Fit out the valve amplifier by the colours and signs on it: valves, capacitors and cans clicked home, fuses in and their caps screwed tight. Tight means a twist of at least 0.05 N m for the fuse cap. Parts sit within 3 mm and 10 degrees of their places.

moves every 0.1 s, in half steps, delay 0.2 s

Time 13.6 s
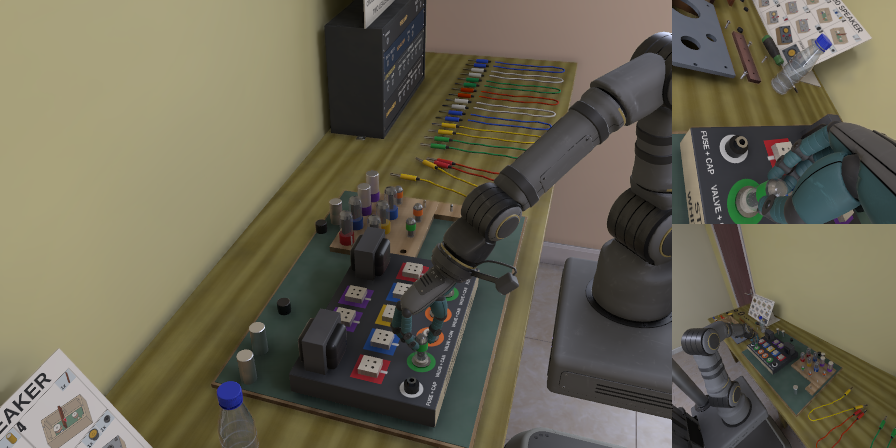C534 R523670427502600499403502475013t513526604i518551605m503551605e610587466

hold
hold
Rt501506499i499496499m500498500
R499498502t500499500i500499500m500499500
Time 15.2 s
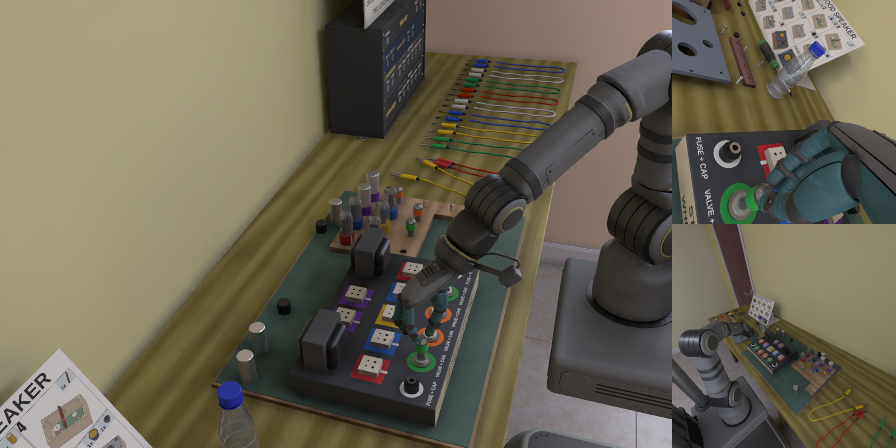C534 R523666427500600500403500475007t513529605i517549606m503549606e612587467

Rt501506498i500496499m500498499
Rt500499500i500501500m500499500
R500500503t500498501i500502501m500500501
R500504503
R502508501
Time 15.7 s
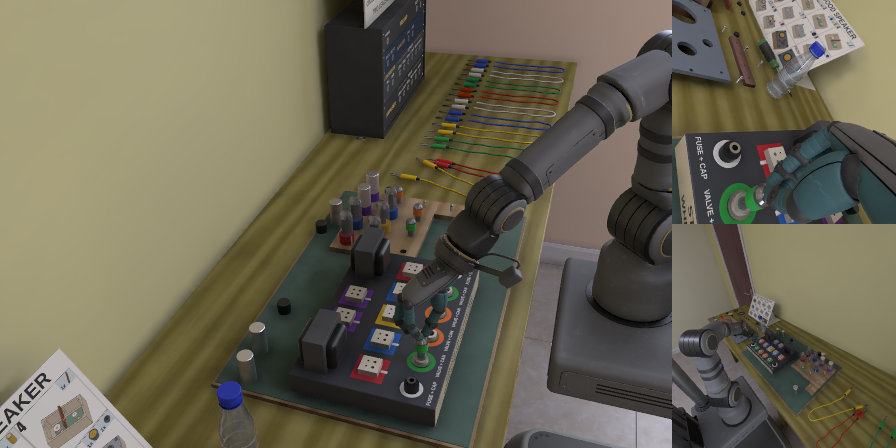C534 R523666427500600500403500475000t513534603i517546605m504547605e612587467

R502514501
R502518501
R500524503
R500528503
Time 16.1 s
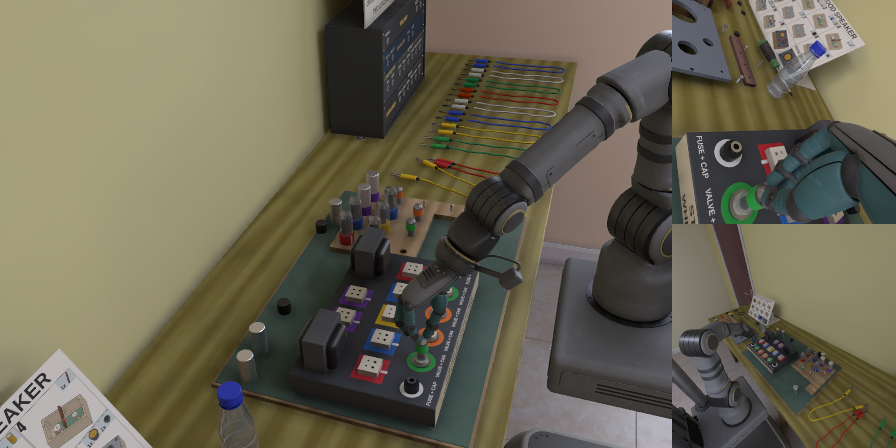C534 R523667427500600500403500475003t513531605i517547606m503547606e612587467

R500528503i501500500m500499499
hold
Rm500498499
Rt500502499
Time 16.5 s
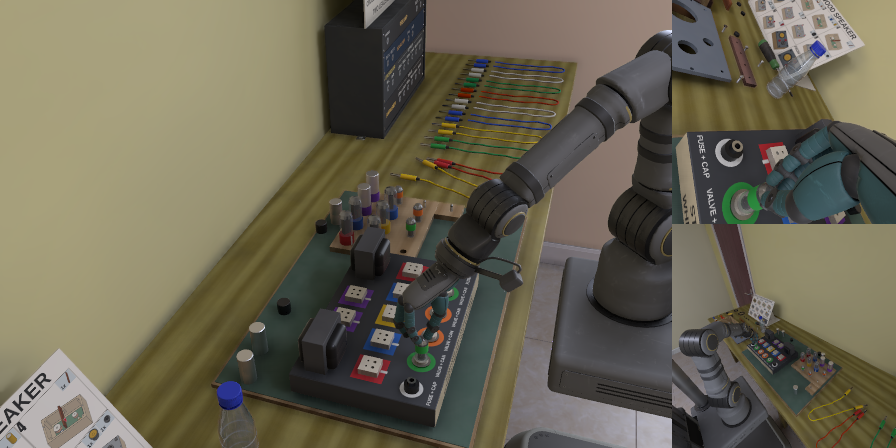C534 R523668427499600500403499475005t513530605i518547606m503549606e611587466

Ri500499499
Rm501497498
R500520503t500499500i499503499m501500498
R500512503t500492500i500510499m501507498
R500500503t500495501i499507500m500503499
R497482510t501489500i499512500m500509499
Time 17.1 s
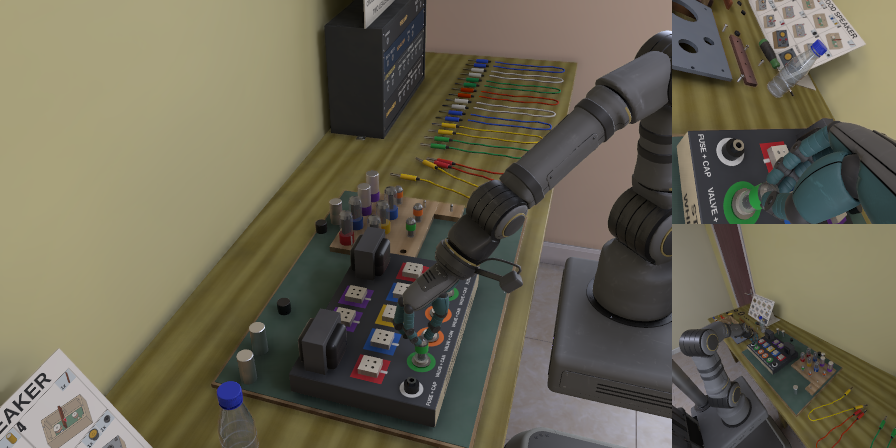C534 R523668427499600500403499475007t512530604i518549604m504550605e611587466

R494460523t501489500i499509501m500507501
R484458560t500493500i500505501m500506501
R476464595t500498500i501500501
R469474625
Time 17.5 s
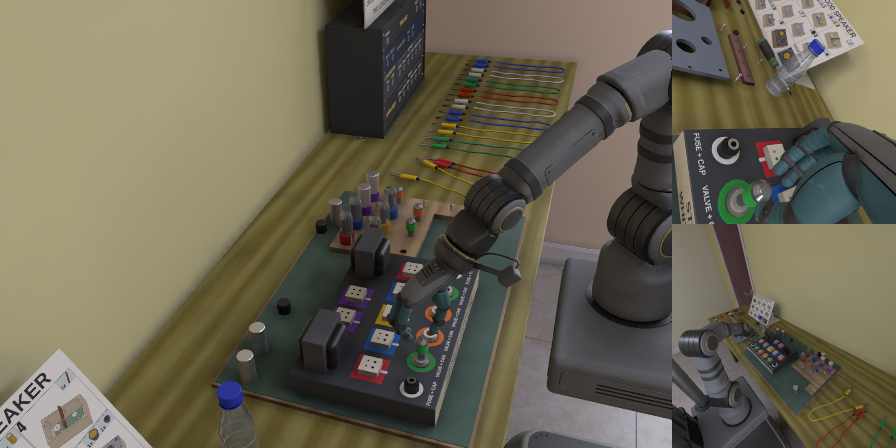C534 R523666428500600500403500475029t513518604i517561605m504559604e612587467

R469480641
R473486649
R477488653
R486492655
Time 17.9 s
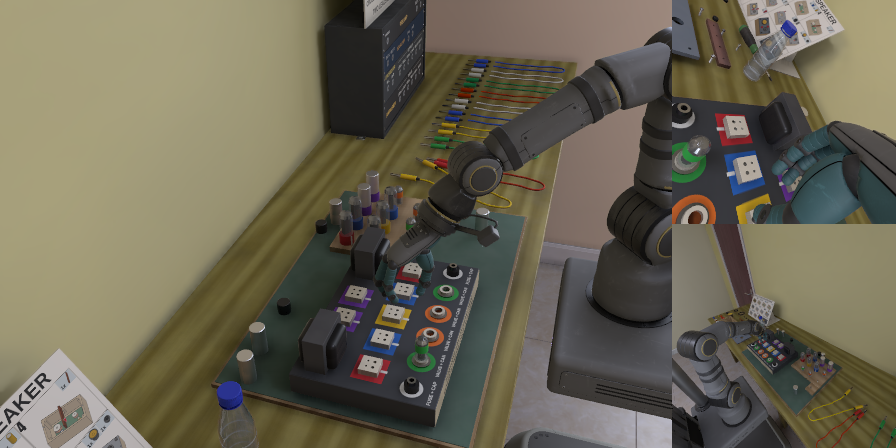C534 R518661450500600500403500475029t513518604i518560606m504560605e615586470

R493494655
R502496655
R512496655
R521498653
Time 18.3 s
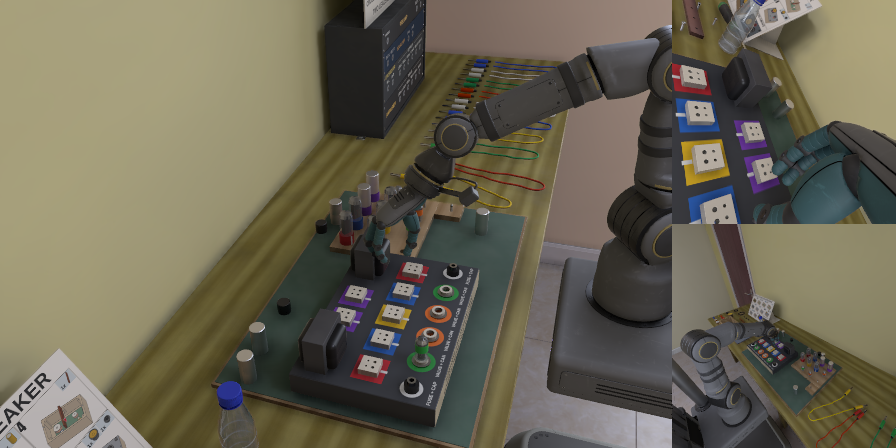C534 R516660471500600500403500475029t513518604i518560606m504560605e614587471

R528500651
R535506649
R541516645
R543536637500500500500e446512512
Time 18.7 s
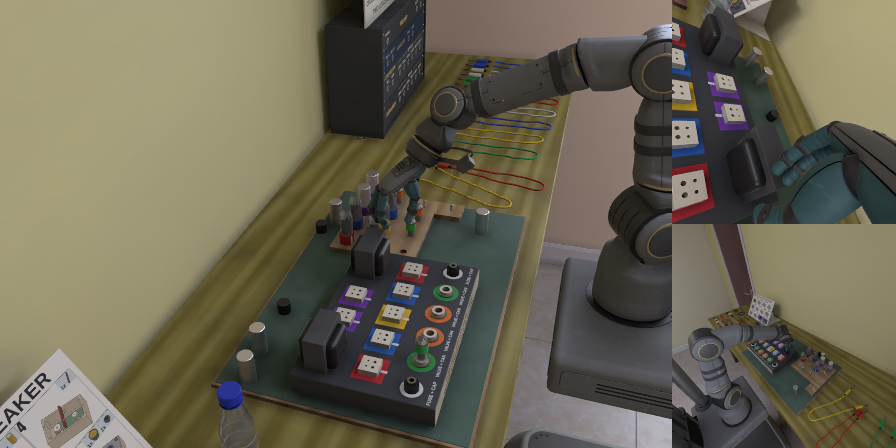C534 R519660494500600500403500475029t513518604i518560606m504560605e611587473

R541554623
R531564591
R521564559
R511546530
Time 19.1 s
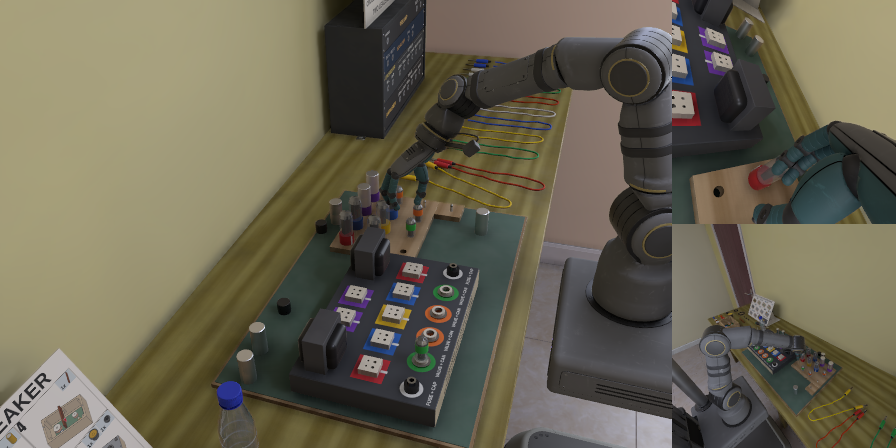C534 R526666515500600499403500475029t513518604i518560606m504560605e604588475

hold
R501510506
hold
hold
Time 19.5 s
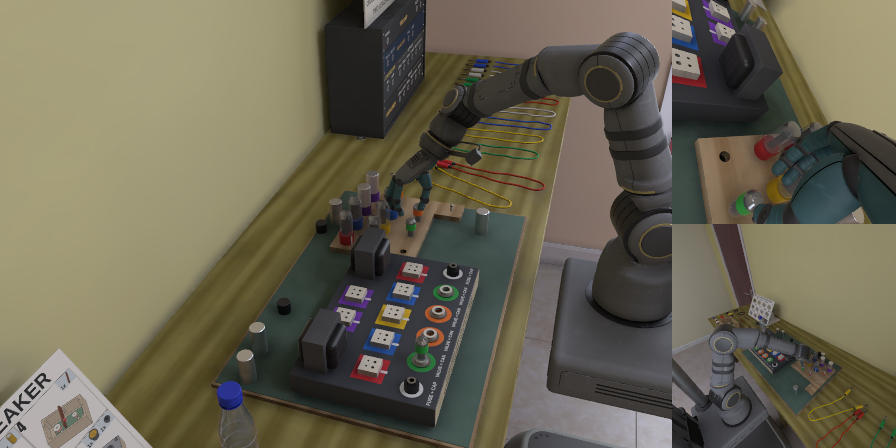C534 R528673521500600500403500475029t513518604i518560606m504560605e597591477

R500500500
R500502500
R500514500
R500530500t500502500i500496500m500498500
R500542500t500505500i500494500m500495500
R502546501
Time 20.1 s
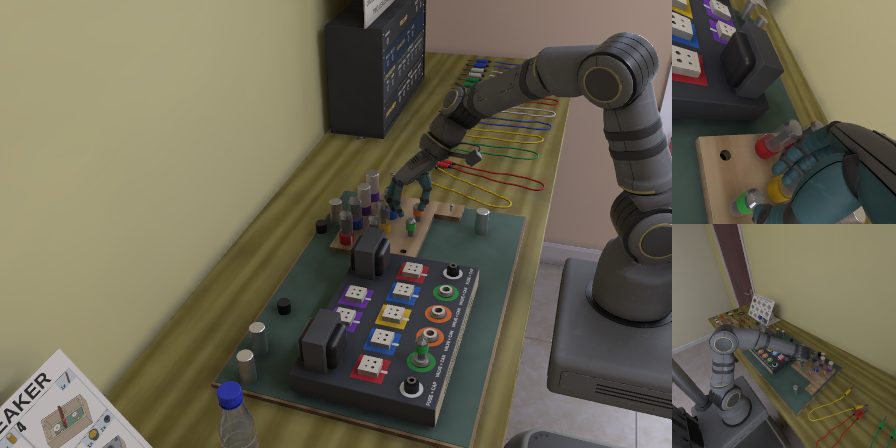C534 R528673521500600500403500475029t513518604i518560606m504560605e597591477

R502534501t500504500i500494500m500495500
Rt500503500i500494500m500495500
R500508500t500503500i500494500m500495500
Rt500499500i500499499m500495500
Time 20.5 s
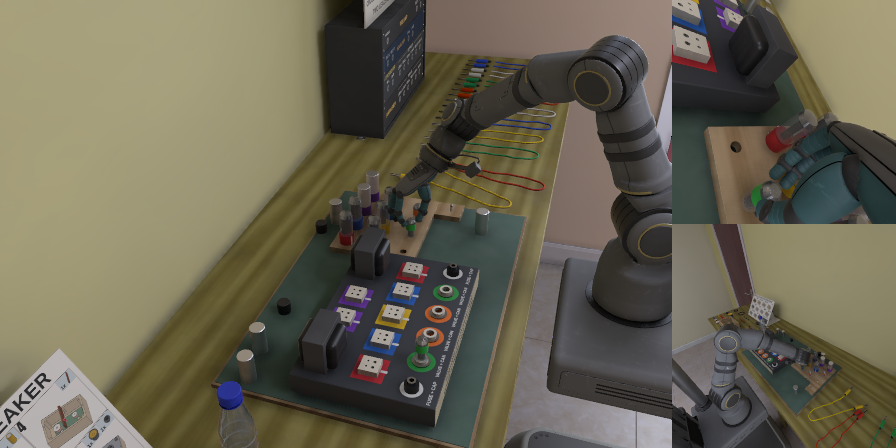C534 R528680521500600500403500475019t513523604i518554606m504555605e593592478

Rm500495500
Rt499500500i499498499m500499500
Rt500506499i499495499
Rt501510498i499492499m500500499
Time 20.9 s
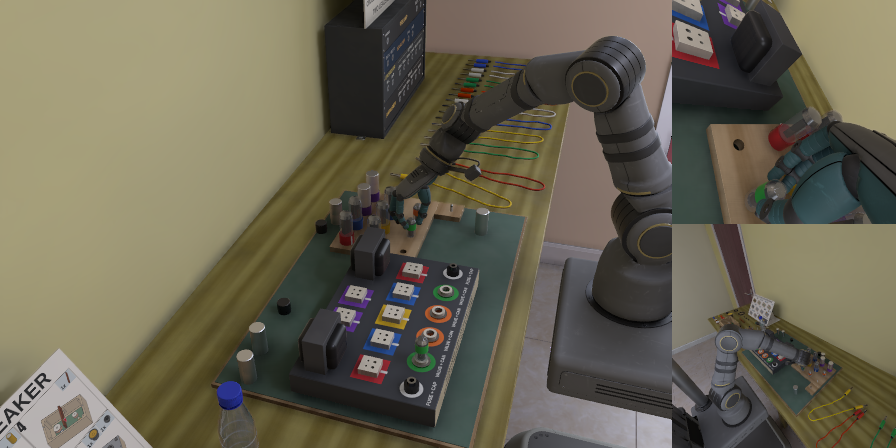C534 R528681521500600500403500475016t513522604i518551605m504550605e593592478

R500496500i500493499m500499499
R500480500t501508498m500498499
R501458493
R504434470
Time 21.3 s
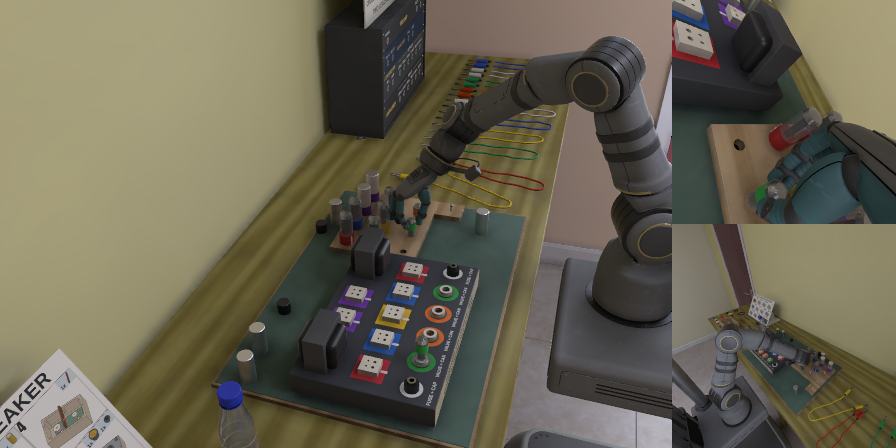C534 R528681520500600500403500475014t513524604i518550606m504550605e593592478

R510422438i499493497
R517424408t501508498
R520434384t501509498
R522450370t501510497i499492497m500498499
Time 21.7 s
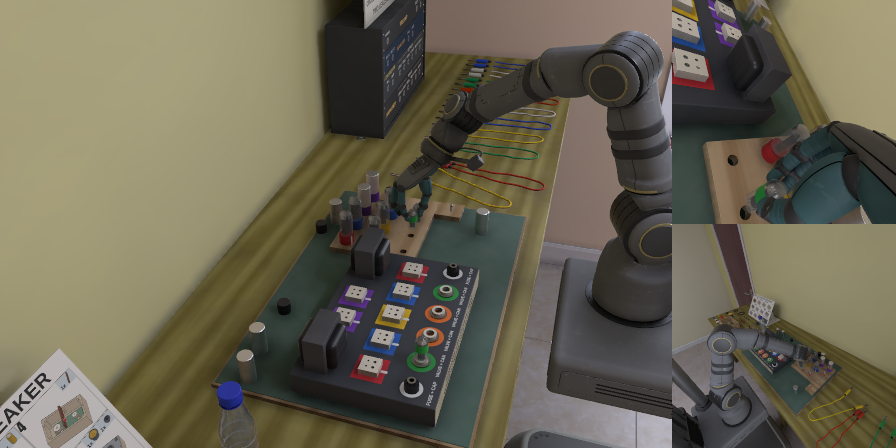C534 R528673517500600500403500475013t513524604i518550606m504550605e600589476

R523462363t501511497
R525474360
R524484359
R524496361
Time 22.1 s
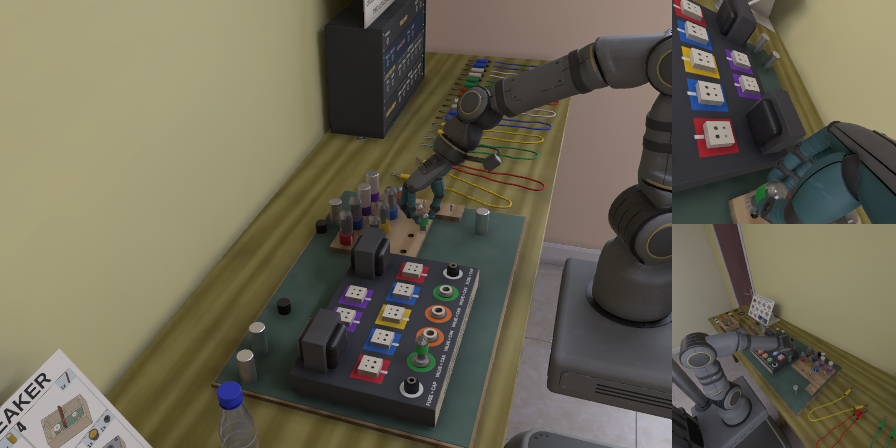C534 R532664498500600500403500475013t513524604i517549605m504550605e621587475

R523510369
R519524396
R513532428
R508528460
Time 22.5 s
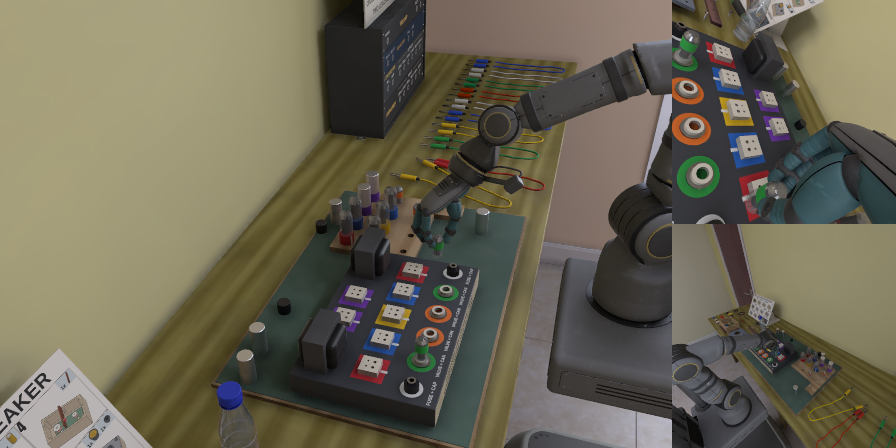C534 R535662476500600500403500475013t513524604i517549605m504550605e632588473

hold
hold
hold
hold
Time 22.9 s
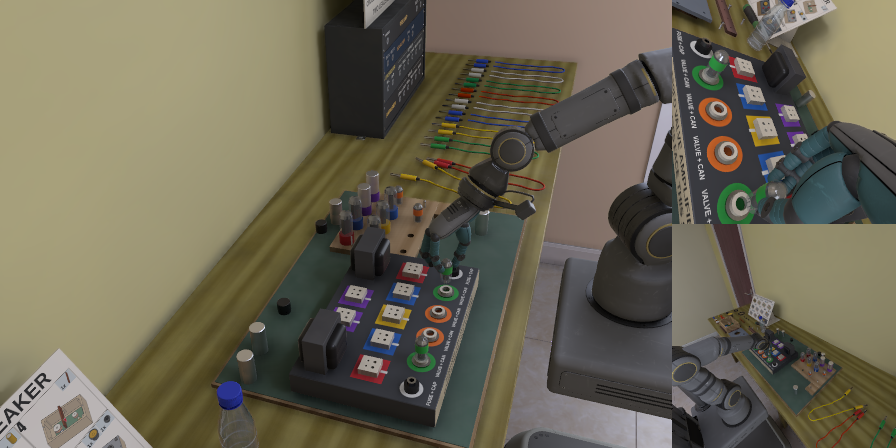C534 R537666466500600500403500475013t513524604i517549605m504550605e633588472

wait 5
R500504500497500500500
R500508500494500501500
R500512500
R499514502
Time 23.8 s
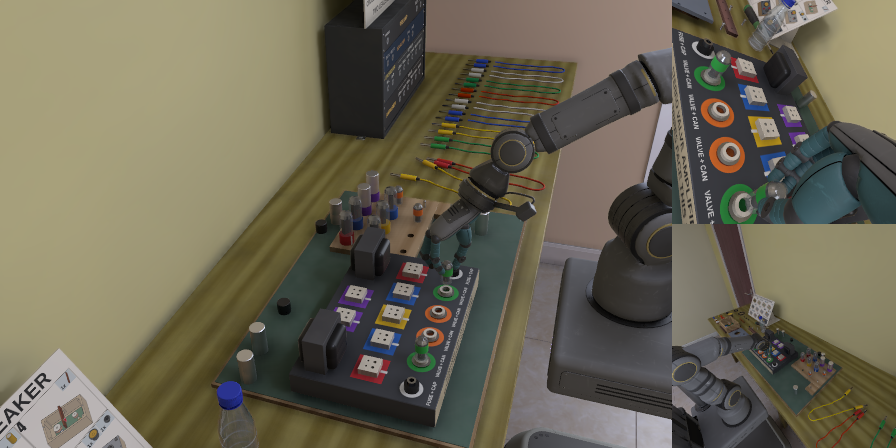C534 R537667466500600500403500475013t513524604i517549605m504550605e633588473

R499516502
R499518502
hold
hold
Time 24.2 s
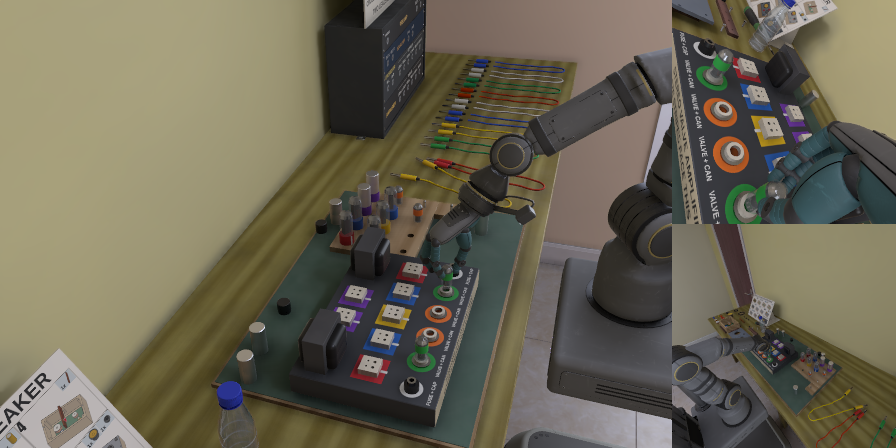C534 R537669466500600498403499475013t513524604i517549605m504550605e632588473

hold
hold
Rt501508499i500493498m500499500
Rt500503500i500498500
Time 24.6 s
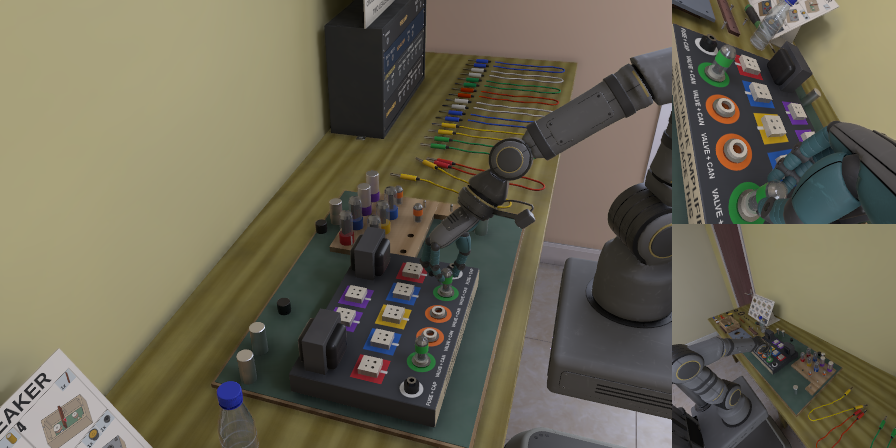C534 R537671466500600498403499475013t513524604i517549605m504550605e631588474

R499498502t500499500i500501500m500501500
R499498502i500501500m500501500
R499496502t500498500i500502500m500502500
R499494502t500498500i500502500m500503500
R502480501503500500500
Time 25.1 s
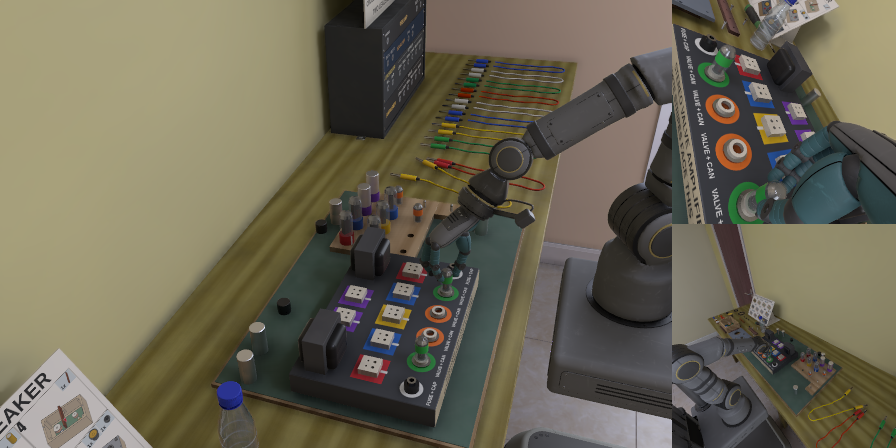C534 R537670466500600498403499475016t512522605i518551606m504551605e631588474

R503470503506500499500t500504500i500495499m500497500
R503472503t501507500m500495500
hold
R499494502t500506500i500498500m500496500
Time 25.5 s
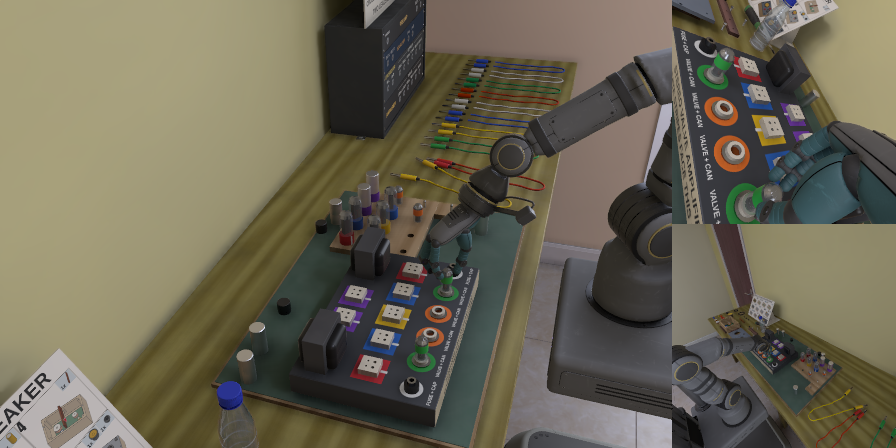C534 R537668466500600499403500475018t512521605i518552606m503553605e633588473

Rt500505500m500498500
Rt500503499i500498500
Rt501507498i500495499m500497499
Rt500501500i500501500m500499500
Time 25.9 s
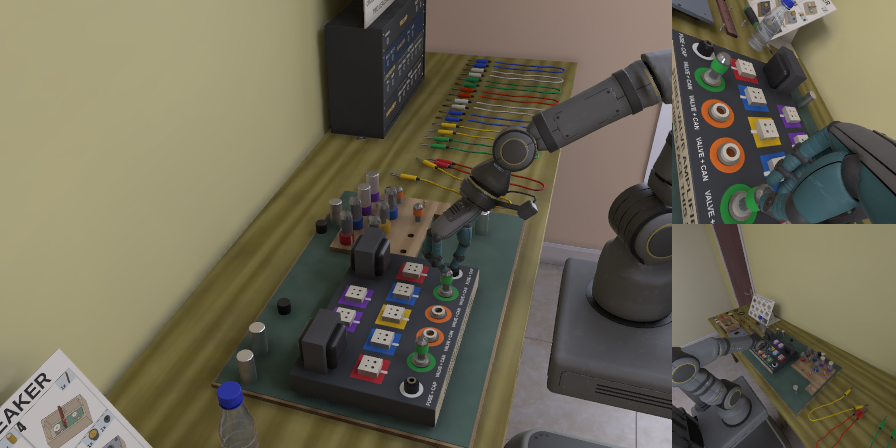C534 R538666466500600500403500475006t513529605i518547605m504548605e634588472

Ri500502500m500501500
Rm500501500
R500504503m500501500
R500508503
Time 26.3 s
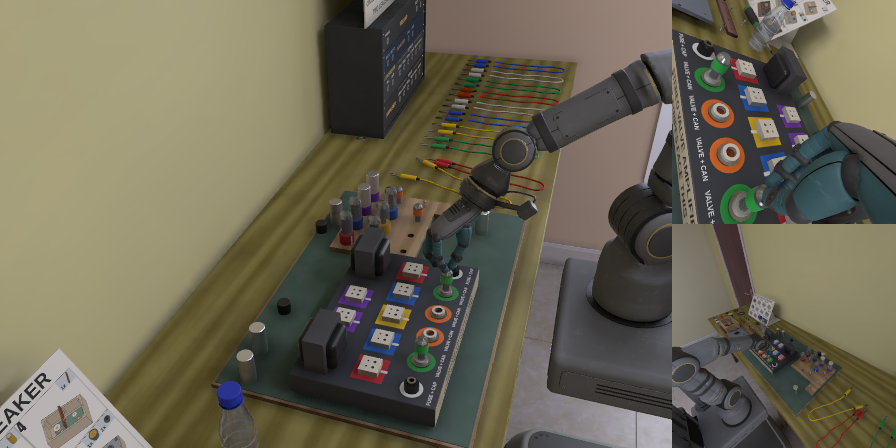C534 R538666466500600500403500475002t513532604i518547605m504547605e634588472

R500514503
R499518502
R500524500
R500528500
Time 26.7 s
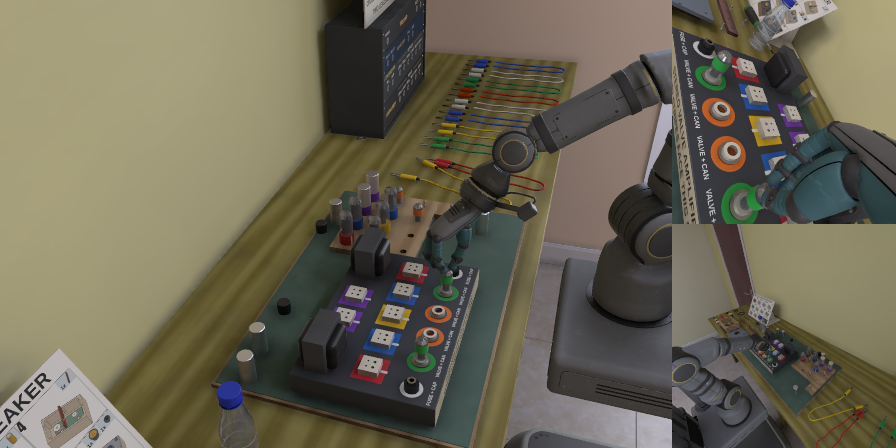C534 R538667466500600500403500475004t513531604i518547605m503547605e634588473

R500528500t500501500
Ri500499500m500498500
Rt500503500
Rm500497499
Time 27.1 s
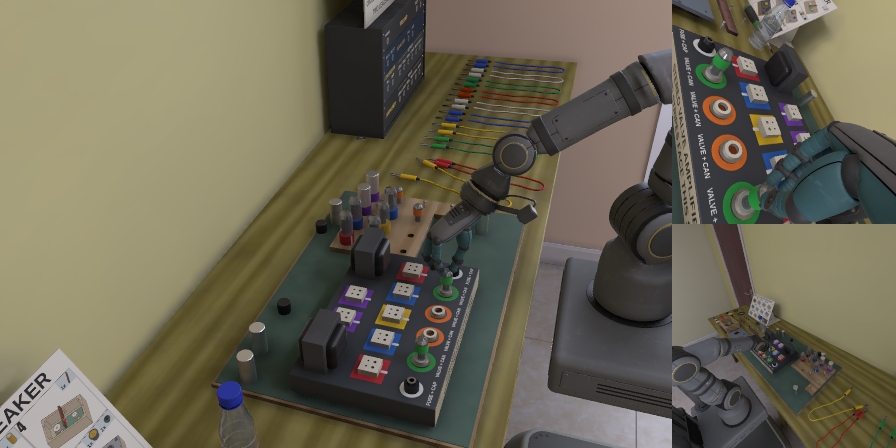C534 R538668466499600500403499475006t513530605i518548605m503549606e633588473

Rt500504500m500496499
hold
R500520500t500501500i500503501m501500499
R500514500t500494500i500510501m501507499
R500504500t500500499i500504501m501502498
R498486506t500493500i500509500m500506499
R499464517t500490499i500509499m500509499
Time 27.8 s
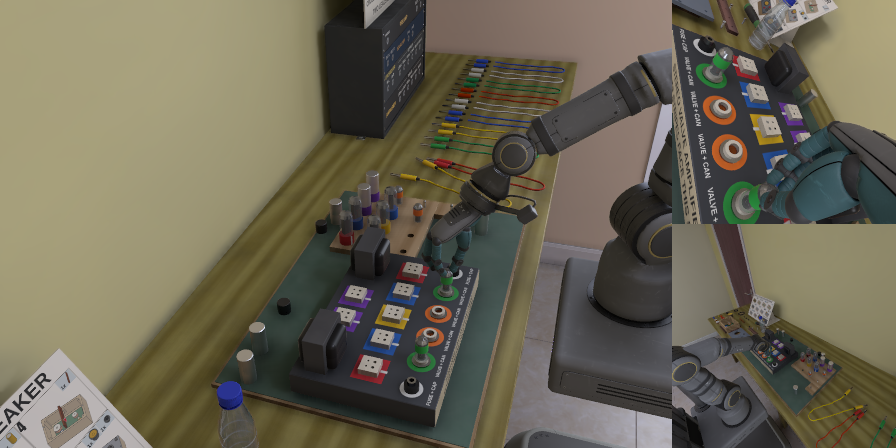C534 R538668466500600500403500475008t513529605i518550606m504550606e633588473

R495456550t500489499i500507499m500508500
R493460587t500494500i500503500m500505501
R490470619t500499500
R489478636
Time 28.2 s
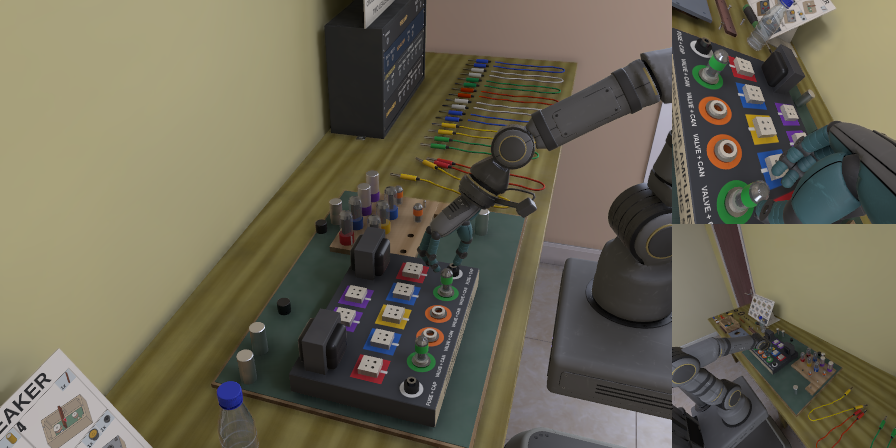C534 R538665468500600500403500475027t513520604i518560605m504559604e634589473

R488488643
R488492646500500500500
R490500647
R490506647
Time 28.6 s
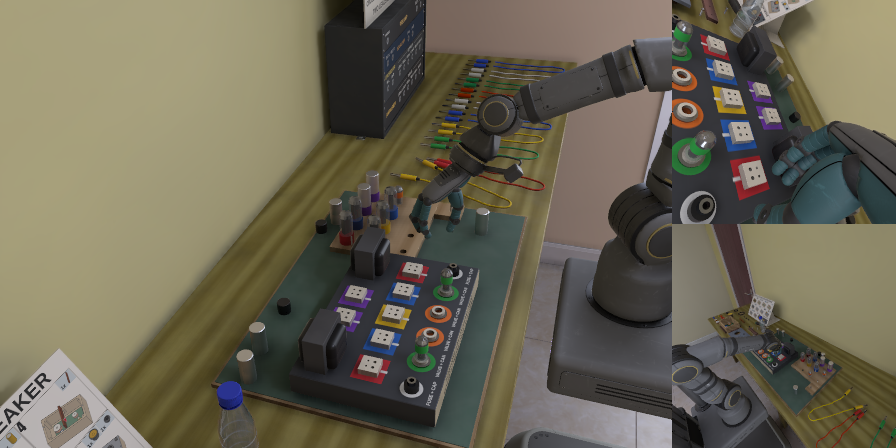C534 R536661490500600499403500475029t513519604i518560606m504560605e628587475

R488514646
R488522643
R489536636
R490548624
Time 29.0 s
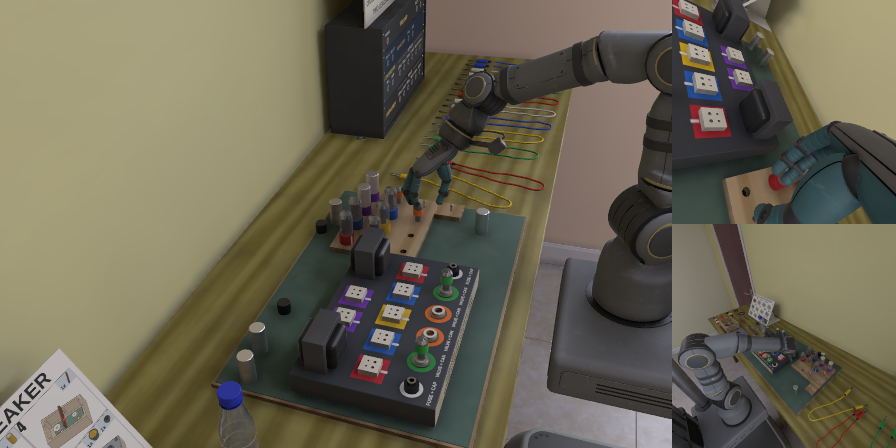C534 R534661510500600499403500475029t513519604i518560606m504560605e616587475

R493558596
R495558563
R499544533
hold
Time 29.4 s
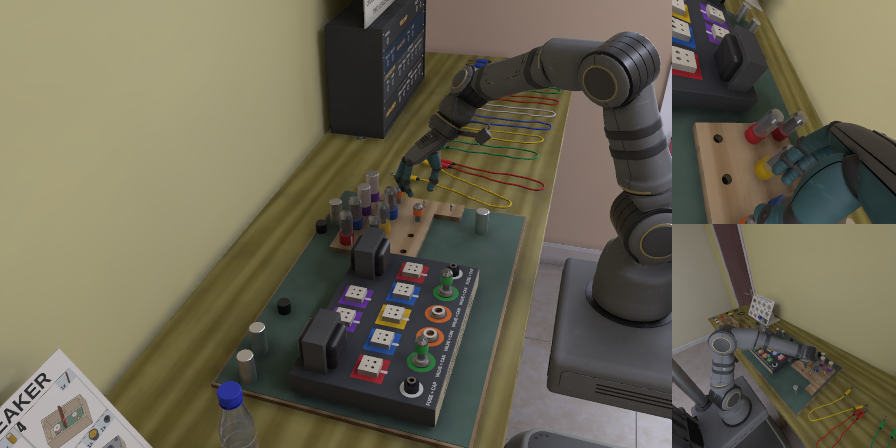C534 R533669531500600499403500474029t513519604i518560606m504560605e593593479

hold
hold
hold
hold
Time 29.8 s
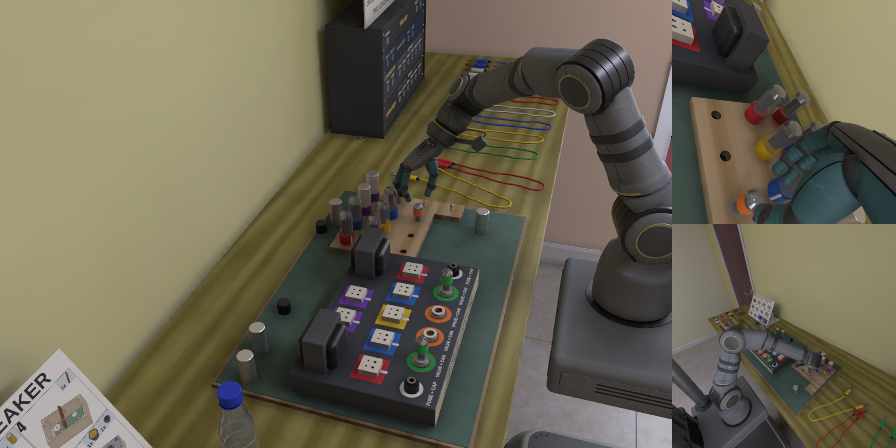C534 R532673534500600500403500475029t513519604i518560606m504560605e590594481

R500514500
R500530500t500502501i500496500m500497500
R500544500t500504501i500494500m500495500
R500546500i500494500m500495500
R500534500t500506500i500493500m500495500
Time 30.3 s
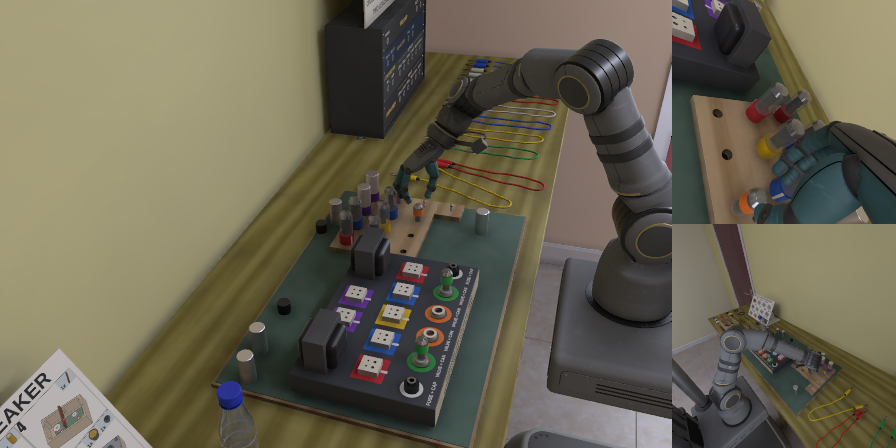C534 R533675534500600500403500475028t513519604i518559606m504560605e590594481

Rt500506500i500493500m500495500
Rt500506500i500493500m500495500
R500502500t500501500i500498500m500495500
Rt500500499i500499499m500494500
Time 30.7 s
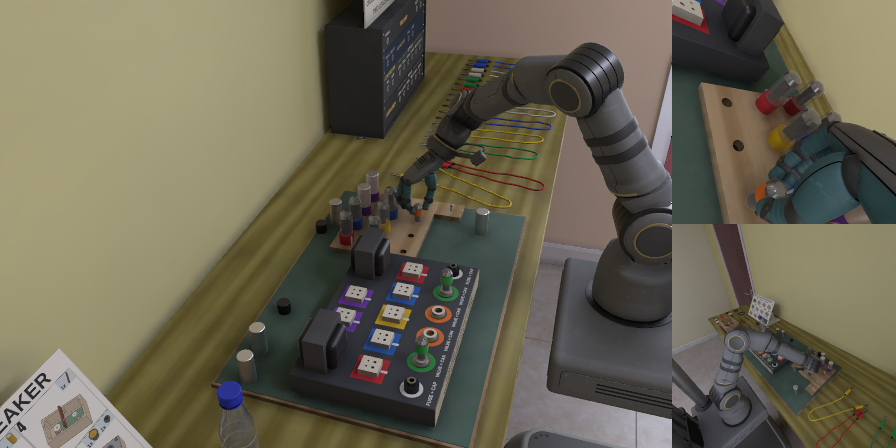C534 R532681534500600500403500475016t513524605i518552606m504554605e587596482

Rt500507498i500493498m500499499
Rt501512497i499491497m500499498
Rt501516496i499489497m500498498
R500498500
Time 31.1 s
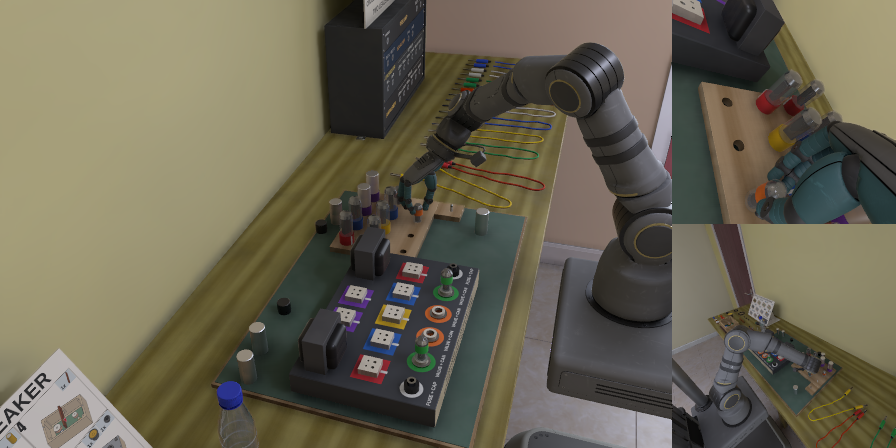C534 R532681533500600500403500475014t513524605i518550606m504550606e587596482

R500480497
R498460490500502500500
R496438461t502513496m500496498
R496428427500506500500
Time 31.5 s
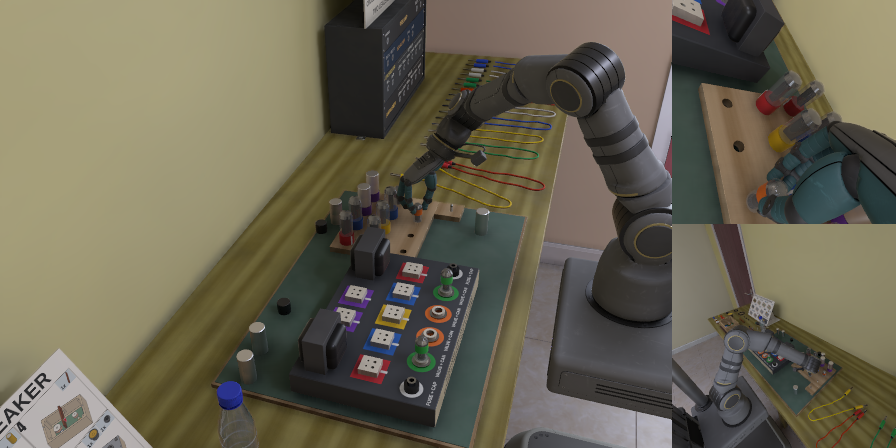C534 R532680533500600500403500475013t512526605i518550606m504551605e588596482

R493430393500506500500
R494440373500508500500
R493454361500506500500
R492462356500506500500
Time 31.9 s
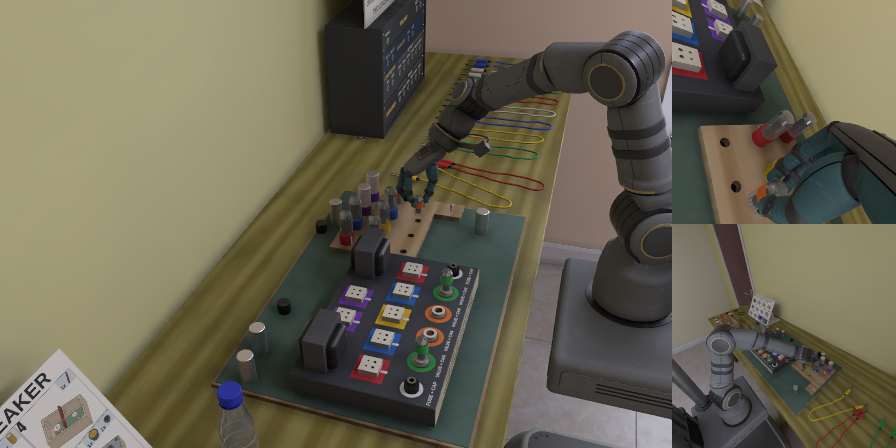C534 R532669522500600500403500477012t512525605i518550606m503551605e599590477

R492470353500506500500
R492474353499508502500
R492480353499508502500
R492484350499508502500
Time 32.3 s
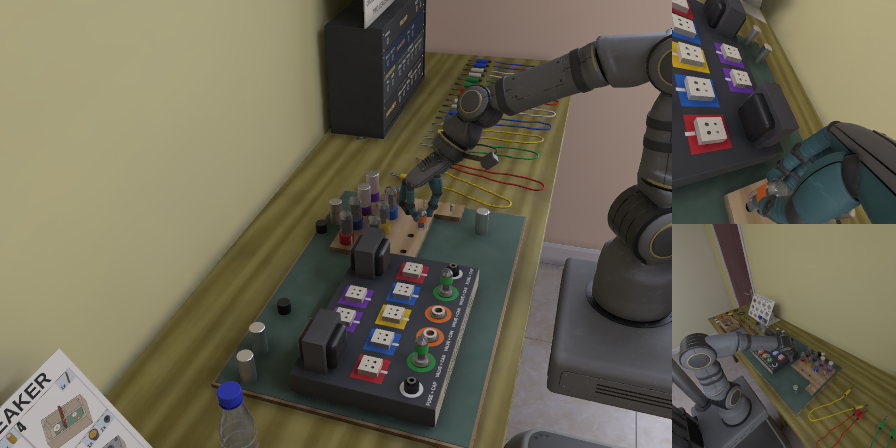C534 R531663499501600501402501481012t512525605i518550606m503551605e619587475

R492488350498508499500
R492492350498508499500
R492496350498508499500
R492502350497508500500
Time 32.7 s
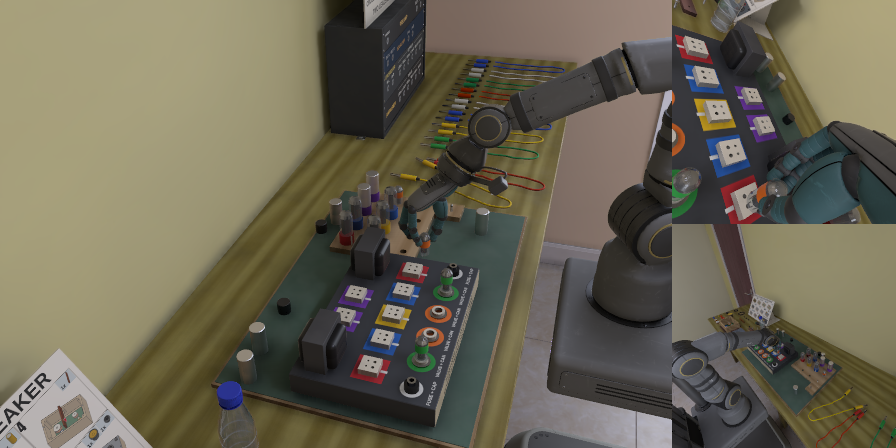C534 R529661476500600501401500485012t512525605i518550606m503551605e627587474

R492512353497508500500
R493520361499508502500
R494530388
R497536419497504500500
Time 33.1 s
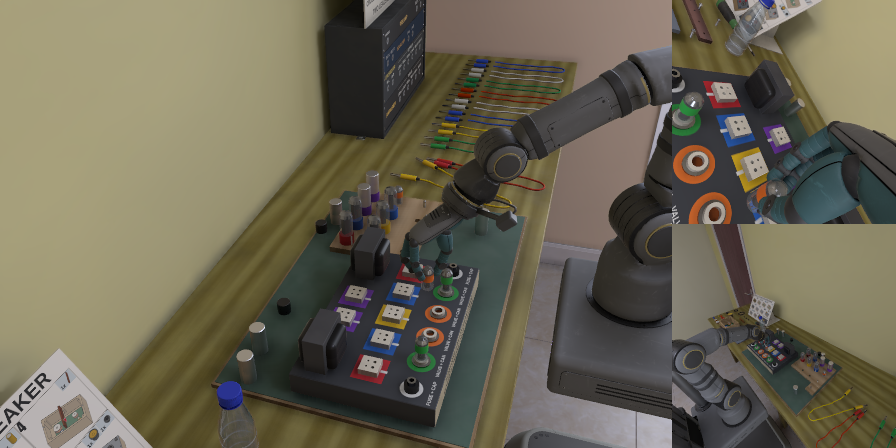C534 R528661453501600501401501489012t512525605i518550606m503551605e627587470

R499530455
hold
hold
hold
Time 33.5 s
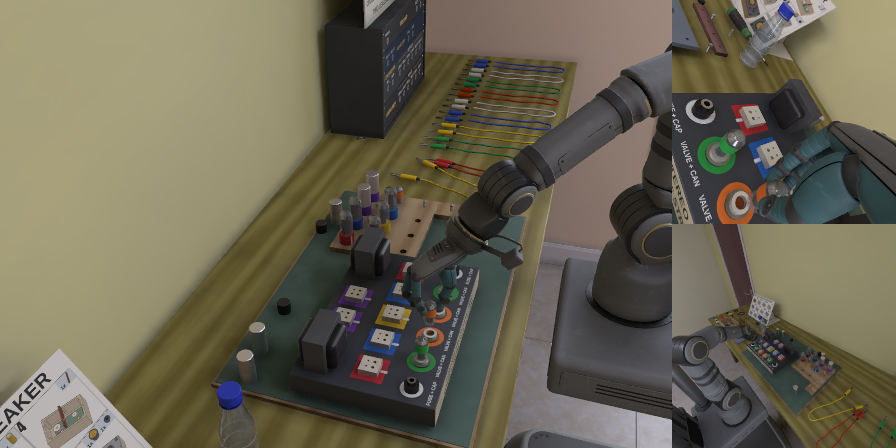C534 R528666440500600500400500492012t512525605i518550606m503551605e622587467

hold
hold
R500504503494500501500
R499508504490500500500
R501510506490500500500
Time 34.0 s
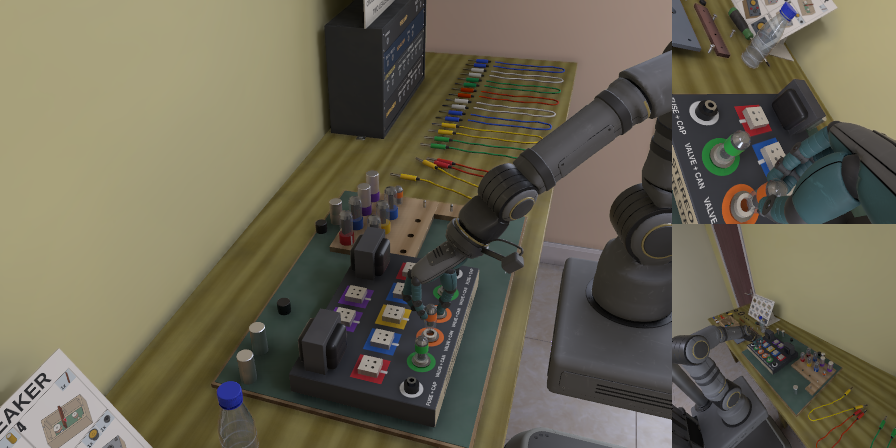C534 R528667439500600500400500492012t512525605i518550606m503551605e621587467

R499512504
R500516503
R499518502
hold
